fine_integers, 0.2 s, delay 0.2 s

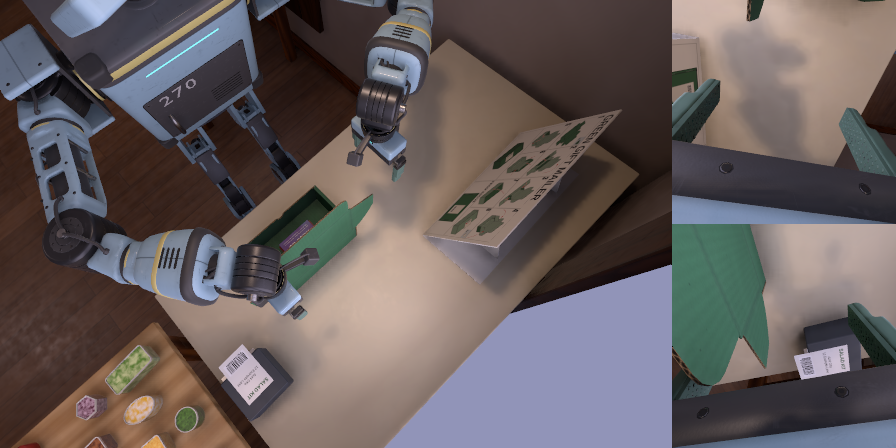R 597 -136 245, 0 -1 -100, 100 7 -1, 110. L 490 205 241, 0 -1 -100, -100 -7 0, 110. Base. Camera 805 -73 1049, -30 13 -95, 62 78 -9
59738,-13599,24508,21421,22898,-207,10969,49012,20510,24109,22882,-21360,76,10969,0,0,0

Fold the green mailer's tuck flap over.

57653,-7118,23511,21367,22844,55,10969,48994,20523,24050,22878,-21352,74,10969,15,-3,2
